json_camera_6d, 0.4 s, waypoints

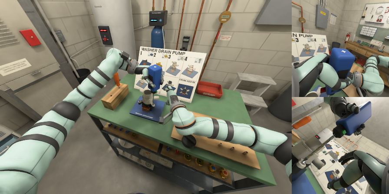R 111 -5 538, -6 -2 100, -8 -100 -3, 60, tips 12 3 105, 20 75 106, 6 75 105. L 51 -58 424, 52 84 -18, -81 41 -42, 28, tips 14 -15 104, 20 -53 105, 6 -58 105. Base. Head 10 32. Camera 478, -3 -73 -68
{"right": {"position": [0.111, -0.005, 0.538], "rotation": [-0.995, 0.077, -0.060, -0.076, -0.997, -0.026], "gripper": 0.060, "thumb": [0.012, 0.003, 0.105], "index": [0.020, 0.075, 0.106], "middle": [0.006, 0.075, 0.105]}, "left": {"position": [0.051, -0.058, 0.424], "rotation": [0.277, -0.358, -0.892, -0.810, 0.412, -0.417], "gripper": 0.028, "thumb": [0.014, -0.015, 0.104], "index": [0.020, -0.053, 0.105], "middle": [0.006, -0.058, 0.105]}, "base": [0.000, 0.000, 0.000], "head": [0.170, 0.560]}

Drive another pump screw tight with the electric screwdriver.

{"right": {"position": [0.111, -0.005, 0.539], "rotation": [-0.995, 0.082, -0.049, -0.081, -0.996, -0.020], "gripper": 0.060, "thumb": [0.012, 0.003, 0.105], "index": [0.020, 0.075, 0.106], "middle": [0.006, 0.075, 0.106]}, "left": {"position": [0.051, -0.055, 0.427], "rotation": [0.284, -0.357, -0.890, -0.810, 0.407, -0.422], "gripper": 0.014, "thumb": [0.015, -0.040, 0.098], "index": [0.018, -0.041, 0.101], "middle": [0.005, -0.042, 0.099]}, "base": [0.000, 0.000, 0.001], "head": [0.170, 0.560]}
